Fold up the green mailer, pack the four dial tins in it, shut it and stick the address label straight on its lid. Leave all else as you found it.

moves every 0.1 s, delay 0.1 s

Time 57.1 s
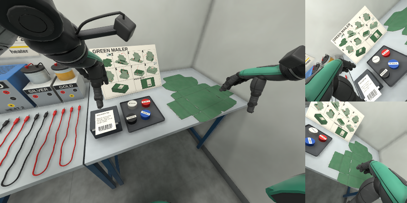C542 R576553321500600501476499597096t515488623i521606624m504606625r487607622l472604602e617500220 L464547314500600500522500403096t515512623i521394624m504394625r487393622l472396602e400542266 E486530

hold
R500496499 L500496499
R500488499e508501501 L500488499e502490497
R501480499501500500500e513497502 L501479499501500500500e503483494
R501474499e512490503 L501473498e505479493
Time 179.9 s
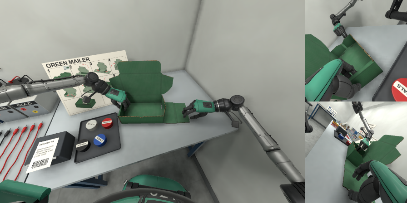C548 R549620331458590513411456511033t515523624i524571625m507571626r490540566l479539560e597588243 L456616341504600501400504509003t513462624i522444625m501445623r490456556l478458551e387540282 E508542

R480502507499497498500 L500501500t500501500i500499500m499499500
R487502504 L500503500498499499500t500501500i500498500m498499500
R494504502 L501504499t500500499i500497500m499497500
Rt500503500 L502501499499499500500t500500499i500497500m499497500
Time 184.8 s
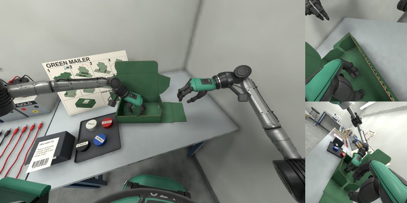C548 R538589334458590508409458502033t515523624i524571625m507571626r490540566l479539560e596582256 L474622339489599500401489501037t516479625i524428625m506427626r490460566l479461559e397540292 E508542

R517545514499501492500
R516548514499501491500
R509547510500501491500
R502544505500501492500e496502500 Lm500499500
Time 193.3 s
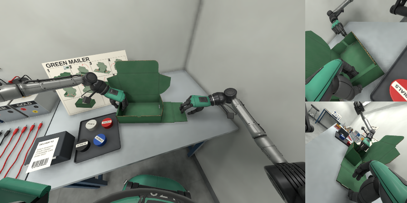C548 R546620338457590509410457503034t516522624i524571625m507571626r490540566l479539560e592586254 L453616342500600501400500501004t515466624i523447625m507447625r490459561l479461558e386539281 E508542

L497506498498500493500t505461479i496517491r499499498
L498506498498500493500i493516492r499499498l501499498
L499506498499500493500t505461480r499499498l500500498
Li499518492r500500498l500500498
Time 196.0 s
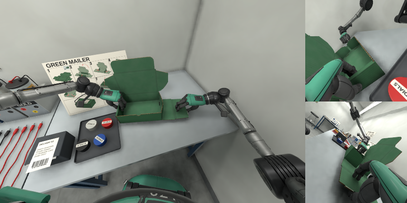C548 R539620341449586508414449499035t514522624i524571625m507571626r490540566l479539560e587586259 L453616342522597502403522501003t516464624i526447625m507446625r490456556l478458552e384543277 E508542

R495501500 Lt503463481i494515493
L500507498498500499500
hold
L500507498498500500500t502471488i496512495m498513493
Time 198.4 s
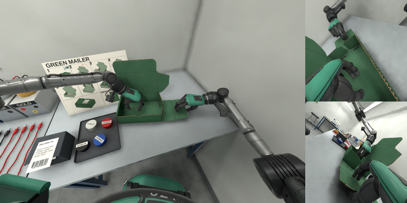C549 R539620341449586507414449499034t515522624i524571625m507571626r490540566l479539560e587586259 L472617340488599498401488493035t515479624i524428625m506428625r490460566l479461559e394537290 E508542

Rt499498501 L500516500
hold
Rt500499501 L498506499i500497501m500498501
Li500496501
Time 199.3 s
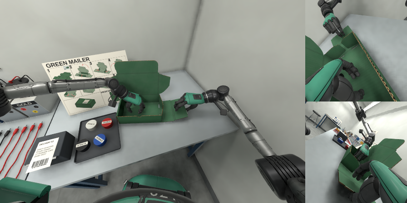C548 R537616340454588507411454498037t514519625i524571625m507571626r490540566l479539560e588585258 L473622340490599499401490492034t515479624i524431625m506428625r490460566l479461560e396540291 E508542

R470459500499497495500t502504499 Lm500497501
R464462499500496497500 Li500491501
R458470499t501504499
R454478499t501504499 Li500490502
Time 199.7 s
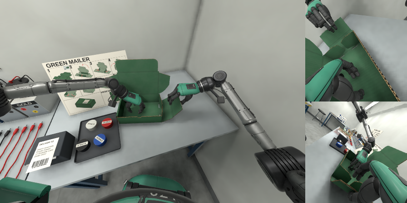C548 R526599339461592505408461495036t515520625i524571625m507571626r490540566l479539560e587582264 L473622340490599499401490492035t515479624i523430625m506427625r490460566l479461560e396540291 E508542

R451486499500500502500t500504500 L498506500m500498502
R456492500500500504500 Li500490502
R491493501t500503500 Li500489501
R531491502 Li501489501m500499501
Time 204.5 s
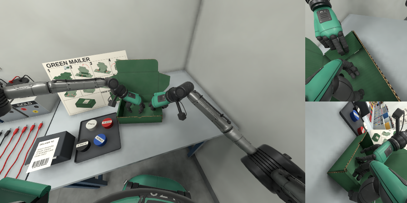C548 R508614342506591541400507500034t515523624i524573626m506571626r490540566l479539560e581586264 L473622340490599499401490492036t515479624i524427625m506427625r490460566l479461560e396540291 E508542

R500505501507505489500t500504500i500498500m500494500
R500505501505505490500t500504500m500498500
R501504501502503494500t500504500m500501500
R502504501
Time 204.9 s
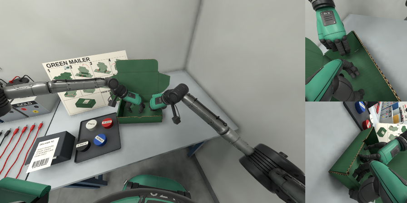C548 R508615343520586546402519507027t516527624i524571626m506567626r490540566l479539560e580586265 L473622340490599499401490492036t515479624i524427625m506427625r490460566l479461560e396540291 E508542

R503504501t499504500
R503503501t499504500
hold
R503502501t500504500
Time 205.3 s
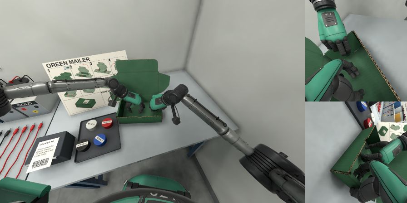C548 R509616343521586546402520507024t515531624i524572626m506569625r490540566l479539560e580586264 L473622340490599499401490492036t515479624i524428625m506427625r490460566l479461560e396540291 E508542

Rt501506498i499495499m500496499
R504502501500499501500t502520493i498486497m500488496r500501498l500500498 Li500492501
R504502501499499503500t504532485i497479494m500481493r500500497
R505501501499498504500t505535482i498477493m499479491l501500497
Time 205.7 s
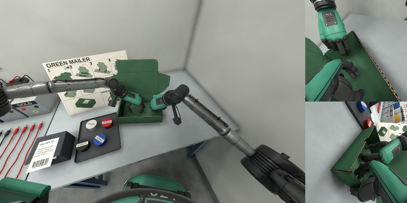C548 R509616343519586547402518506020t515535624i524570626m506569625r490540565l479539559e581586264 L473622340490599499401490492036t515479624i524427626m506427625r490460566l479461560e396540291 E508542

R505501501499497505500i498478493m499479491r500500497
R503500501500496506500r500500497l501501497
R500499500500496507500t504528485m500486494
R500499500499497506500t503524488i498489496m500488495r500500497l500500498
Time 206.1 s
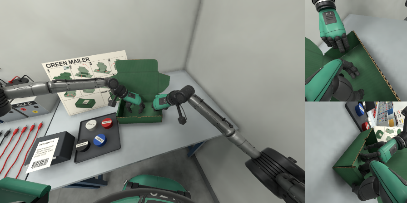C548 R510617343510588547401510502004t515542621i523561624m505561623r490540561l479540556e583586262 L473622340490599499401490492036t515479624i523428625m506427625r490460566l479461560e395540291 E508542

R501498500499497506500t504527485i498487495m500486493r500500497l500500498
R501498500500497507500l500500498
R501498500500497507500t504529485i498484495m499484493r499501498l500501498
R501498500500496506500m499483492l500501498 Li501491501
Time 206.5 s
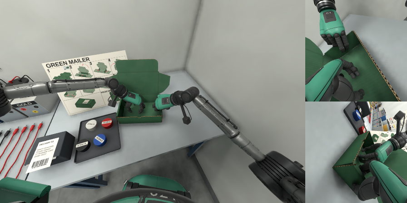C548 R511616343499589547400501497003t515543621i523562624m506561624r491540558l479540553e585587259 L473622340490599499401490492036t515479624i524428625m506427625r490460566l479461560e396540291 E508542

R501498500500497506500
Rt503528485i498484493r500501499
hold
hold
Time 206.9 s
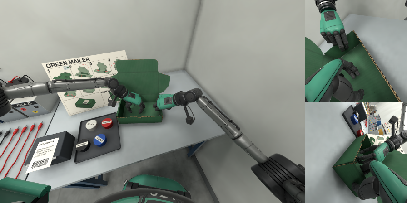C548 R511616343492588546400495494003t515543622i524562625m506562625r490541557l479541552e586587258 L473622340490599499401490492036t515479624i524428625m506427625r490460566l479461560e396540291 E508542

R499500502496499500500t502521489i497487495m499487493r500501499l500501499
R499503504488499500500t501515494i498491497m499490495
R498505506483500499500t499508497i499494498m500492496r500501499
R498508507481501498500r500501499
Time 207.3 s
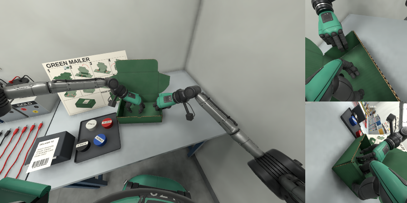C548 R511617343492593537400494494004t515543622i523562625m505561624r490542556l478542551e584586261 L473622341490599500401490492036t515479624i524428625m506427625r490460566l479461560e395540291 E508542

R499510507481501497500t500510496m500493497
R500513507480501498500t500512495i499496498m500495498
R501516507481501498500t502514495m500497499
R502518506484501498500t502514495
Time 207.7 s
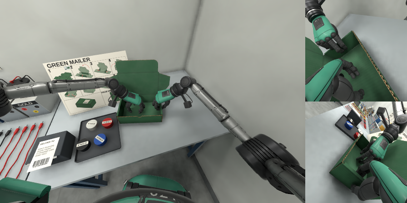C548 R510617345494599512400494495005t515538623i523558623m506558623r490543554l478542550e578582271 L473622341489599500401490492036t515479624i523427625m506427625r490460566l479461560e396540292 E508542

R502519505489501498500i500499500
R503521504492501498500
R503521503494501498500t501515495 Li502494502
hold
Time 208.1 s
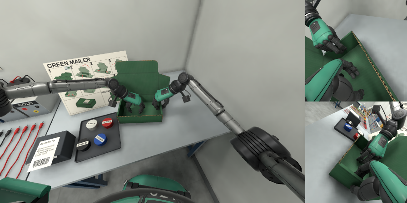C548 R509617345495600504400496495006t516536624i523558623m506557622r490543554l478542550e574579276 L473622341489599500401490492037t515479624i523426625m506427625r490460566l479461560e396540292 E508542

hold
Li502494501
Rt500515495m499500500
R504519503 L497497501i502494500
R504517502 L495478500
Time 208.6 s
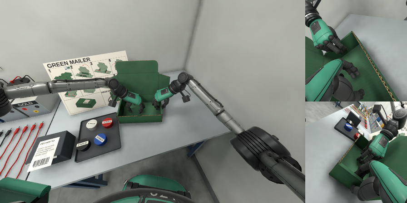C548 R509617345496600504400496495006t516536624i523558623m506557622r490543553l478542550e573579276 L473622341489599500401489492037t515479624i524426627m506427625r490460566l479461560e396540292 E508542

R504514501 L493460502i501500499e489482491
R504512500 L489454501i499505499e488481489
R504511500 L482458500499499500500i498506499e485485484
R503511500 L471467500
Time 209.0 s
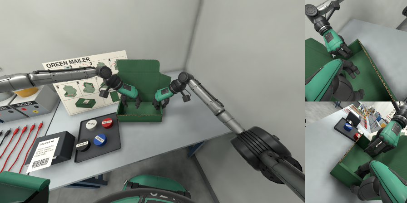C548 R510617345496600503400496495006t516538624i523559624m505558623r490543554l478542550e574578275 L469605340489599500401489492037t515479624i525425626m506427625r490460566l479461560e391534288 E508542

L465483501499500498500
L465503502499502495500
L473521504500503492500
L485534505500504490500
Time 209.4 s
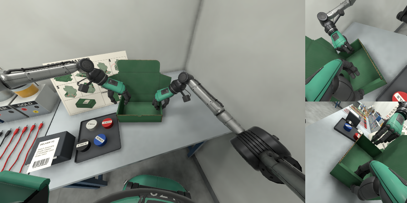C548 R510617345496600502400496495006t516538624i523559624m505558623r490543554l478542550e574578275 L455601340494600500400494493036t515479624i523428625m506427625r490460566l479461560e384534279 E508542

L495538504500503491500
L499534503
L500526502
L500518501e504502506
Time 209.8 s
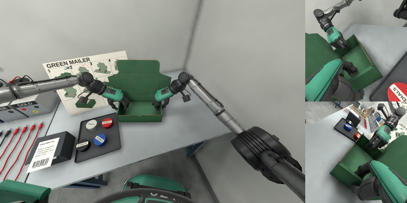C548 R510617345496600502400496495006t516538624i523559624m505558623r490543554l478542551e574578275 L453615341504600500400504497036t515479624i523428625m506427625r490460566l479461560e384539278 E508542

L500512500
L499511500r500500503
hold
hold
hold
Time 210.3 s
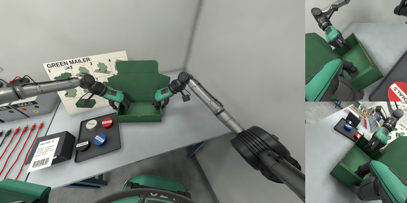C548 R510617345496600502400496495006t516538624i523559624m505558623r490543554l478542551e573578276 L453616341504600502400504497036t515479624i523428625m506427625r490460562l479461560e385539279 E508542

L498513500r500500505
L498515500r500500506
L498516499
Rt501514495i499497499m500497499 L497517499r500499508
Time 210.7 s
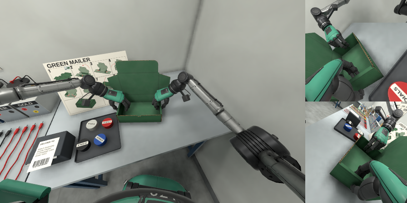C548 R509617345496600502400496495006t516538624i523559624m505558623r490544554l478542551e573578276 L454617342504600503400505497036t515479624i523428625m506427625r490459561l479461560e384539280 E508542

L497517499r500499509
L497518499r500499510
hold
L497518499r499499512
hold
Lr499499513
L497518499495501501500r500500513
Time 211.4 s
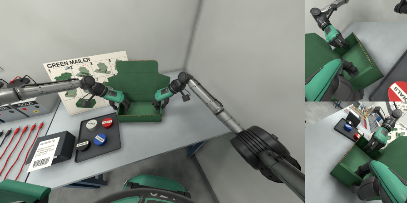C548 R510617345496600502400496495006t516538624i523559624m505558623r490544554l478542551e573578276 L454617342505600505400505496036t515479624i523428625m506427625r490459560l479461560e384540280 E508542

Lr500500513
Lr500500514
Rt501511497i500498500m500498500 Lt500503500i500497500m501497500r500499515
R504511500t500504499i500499500m500499500 L498514499t500509500i500491500m501491500r500499516
R505510500t500499500i500501500m500501500 L499510498t500514500i500486500m500486500r500499516
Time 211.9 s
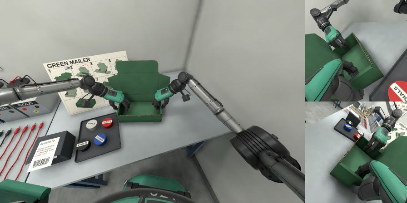C548 R510617345496600502400496495006t516538624i523559624m505558623r490544554l478542551e573578277 L454617342505600505400505497037t515479624i523427625m506427625r490461562l479461560e384540280 E508542

R511510497t500499500i500501500 L506510494495499501500t500518500i500483500m500483500r499497516
R518510494497500499500t500498500i500502500m500502500 L514511489t500517500i500484500m500484500
R523510492498499499500t500498500i500503500m500503500 L519512486495499501500r499496514
R522509492498499500500t500492499i500507500m500506500r500499502l500499501 L519513485495499501500r499496512
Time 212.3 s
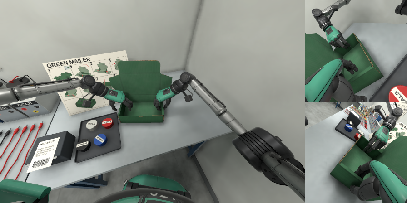C548 R513617343497600501400497495009t515536624i523560624m505560623r490543554l478542551e576579274 L456616340505600504400505496074t515497624i523408626m506409625r490462568l479461560e384539278 E508542

R522510492497499500500t500486500i500513501m500513501r500498507 L518513485496499501500
R522510492497499499500t500481500i501518501m500518501l501498505 L518513484496499501500
R522510491497499499500m501513501r500497511l501499503 L519513484496499501500r499496510
R521511491497499499500i501507500m501507501r499499508l501498506 L519513485496499501500
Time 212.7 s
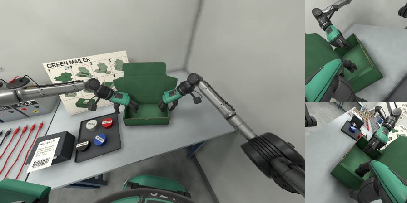C548 R520616340496600502400496493035t515523624i523573625m506572624r490542558l478541552e582580271 L464616335505600503400505493084t515503624i523404625m507404625r490462569l479461560e385539279 E508542

R515508494i500501500r499499508 L513508489r500496509
R508501497r499500509l500499504 L506500493r500496509
R504483498r500499508 L502481497e497491497
R503462497498500499500r500499506 L501456498r500500497e494484493
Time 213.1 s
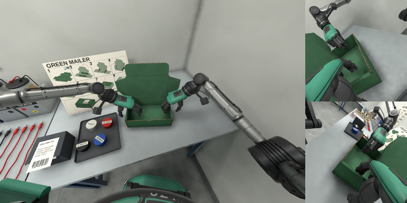C548 R525615337496600501400496491050t515515624i524580625m506579625r490541567l479539558e585580268 L468616330504600501400504492084t515503624i523404625m507404625r490459576l479461560e385539279 E508542

R501449495r501500500 L501447496500500499500r500501493
R501452494r500500498 L500451495r500501493
R501470498r500500497 L500470497r500501495
Rr500500498 L500491500
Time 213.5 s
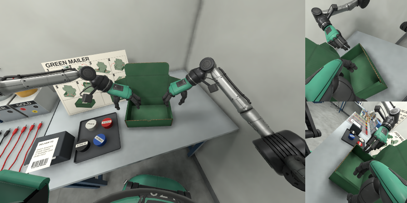C549 R526596335497600500400497491050t515515624i524580625m506579625r490540571l478539559e587575271 L468596329504600501400504492084t515503624i523404625m507404625r490459571l479461560e382533275 E508542

Rr500500498 Lr500500498
Rr500500498 Lr500500498
Rr500500498 Lr500500498
R500500499r500500498 L500500499r500500498
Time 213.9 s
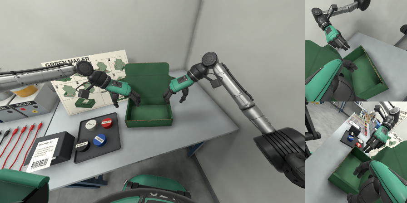C549 R526593335497600499400497491050t515515624i524580625m506579625r490540568l478539559e587574271 L468593329504600500400504492084t515503624i523404625m507404625r490459568l479461560e381532274 E508542

R500500499 L500499499
R500500499 L500499498
R500500499
hold
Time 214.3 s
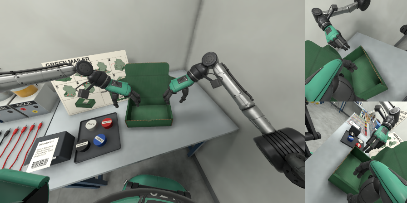C549 R526593335497600499400497491050t515515624i524580625m506579625r490540567l478539559e587574272 L468593328504600500400504492084t515503624i523404625m507404625r490459567l479461560e381532274 E508542

hold
hold
B492501504
B478502512
B464503519
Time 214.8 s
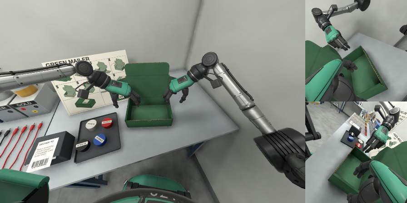C549 R526594335497600499400496491050t515515624i524580625m506579625r490540567l478539559e587574270 L468593328504600500400504492084t515503624i523404625m507404625r490459567l479461560e381532272 E508542

B453503525
B447504528
B448504528
B455503525
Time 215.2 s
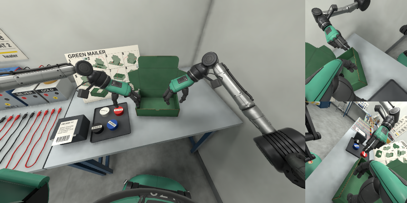C548 R526593335497600499400497491050t515515624i524580625m506579625r490540567l478539559e587574272 L468593328504600501400504492084t515503624i523404625m507404625r490459567l479461560e382533274 E508542

B467502519
B482502510
hold
hold
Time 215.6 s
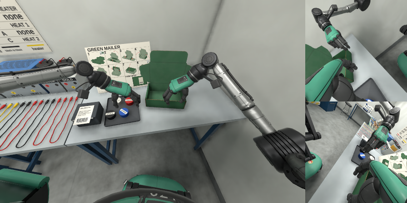C548 R526593335497600500400497491050t515515624i524580625m506579625r490540567l478539559e587574273 L468593329504600501400505492084t515503624i523404625m507404625r490460567l479461560e382533275 E508542

hold
hold
hold
hold
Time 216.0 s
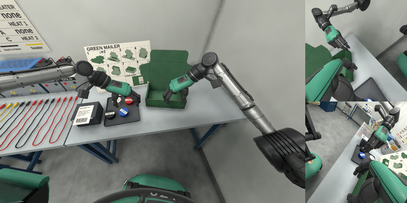C549 R526593335497600499400497491050t515515624i524580625m506579625r490540567l478539559e587574271 L468593328504600500400504492084t515503624i523404625m507404625r490460567l479461560e381532273 E508542

hold
R502500501500501500500 L500501503500498500500
R512499500500509501500 L498505512502491502500
R523497498501517501500 L495509522505483504500
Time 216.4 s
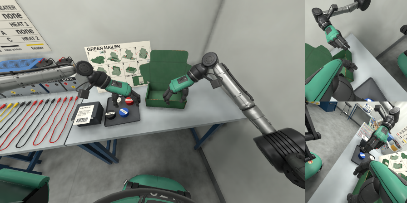C549 R526593335497600499400497492050t515515624i524580625m506579625r490540567l478539559e587574271 L468593328504600501401504491084t515503624i523404625m507404625r490460567l479461560e381532273 E508542

R528497497501521502500 L494510527506479504500
R528497498500521502500 L494510528506478504500
R528497499500521502500 L494512529507478505500
R528497499501521501500 L495512530507478505500
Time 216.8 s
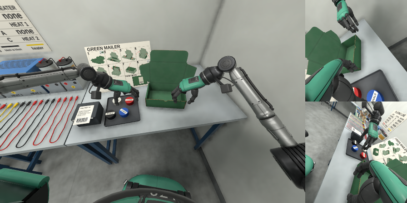C549 R537592334494600502402494520050t515515624i524580625m506579625r490540567l478539559e596576262 L466598340497600507407500463084t515503624i523404625m507404625r490459567l479461560e382533276 E508542

R528497498501521501500 L495512529506477505500
R528497498500521502500 L494511529506477505500
R528497498500521502500 L495511529507478504500e513501517
R526497499501519501500 L495510528507480504500
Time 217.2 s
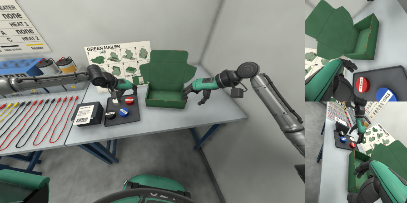C549 R549591334492600505414491550050t515515624i524580625m506579625r490540567l478539559e604576251 L463603352486598513425498434084t515503624i523404625m507404625r490460567l479461560e386533281 E508542

R516499499501512501500 L497506518505487503500
R505500500500504500500
hold
R499499500
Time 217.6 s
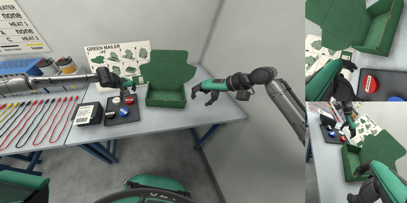C549 R556590333492599507425489565050t515515624i524580625m506579625r490540567l478539559e608576244 L461606360480597515439500421084t515503624i523404625m507404625r490460567l479461560e390534286 E508542

hold
hold
L501515499t500494500i500505500m500506500
L502529498t500488500i500511500m500511500
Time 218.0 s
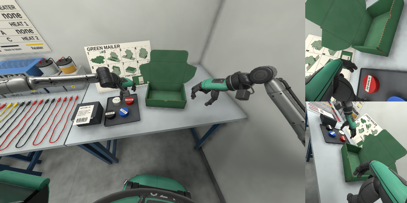C549 R556590334492599507425490565050t515515624i524580625m506579625r490540567l478539559e608576245 L461606360480597516439500421084t515503624i523404625m507404625r490460567l479461560e390534286 E508542

L501531498t500487500i500511500m500512500
L500523500t500488500i500511500m500512500
L500515500t500489500i500511500m500512500
L500509499t499489500i500512500m500511500
